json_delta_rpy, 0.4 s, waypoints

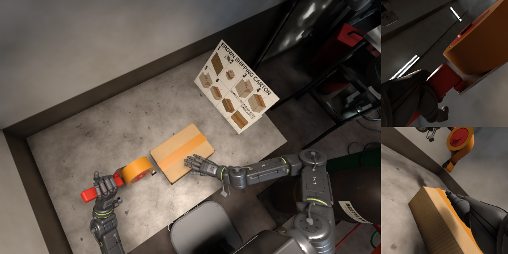R 402 -93 876, 23 16 -96, 78 56 28, 25, tips 47 87 62, 22 121 81, 4 129 86, -15 122 82, -34 103 72. L 545 231 1144, 95 -12 29, 30 60 -74, 0, tips 1 -21 100, 16 -25 67, 5 -26 67, -7 -22 66, -16 -25 67. Base. Camera 353 81 1821, 25 -24 -94, -51 -86 8

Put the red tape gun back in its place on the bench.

{"right": {"position": {"x": -2.8, "y": -0.8, "z": 0.8}, "rotation": {"roll": 0.1, "pitch": -0.2, "yaw": 0.0}, "thumb": {"thumb_x": -0.2, "thumb_y": 0.4, "thumb_z": 0.2}, "index": {"index_x": -0.1, "index_y": -0.2, "index_z": 0.1}, "middle": {"middle_x": 0.1, "middle_y": 0.0, "middle_z": 0.3}, "ring": {"ring_x": -0.2, "ring_y": -0.7, "ring_z": 0.9}, "little": {"little_x": 0.6, "little_y": -0.2, "little_z": 0.1}}, "left": {"position": {"x": -3.3, "y": -1.0, "z": 2.2}, "rotation": {"roll": -0.5, "pitch": 0.3, "yaw": 0.0}, "thumb": {"thumb_x": 1.5, "thumb_y": -3.4, "thumb_z": 0.2}, "index": {"index_x": -0.1, "index_y": -0.1, "index_z": -3.7}, "middle": {"middle_x": -0.6, "middle_y": 1.0, "middle_z": -6.2}, "ring": {"ring_x": 0.4, "ring_y": 0.5, "ring_z": -3.7}, "little": {"little_x": 3.1, "little_y": 2.4, "little_z": -5.9}}, "base": {"forward": 40.0, "left": 13.2, "turn_left": -4.7}}
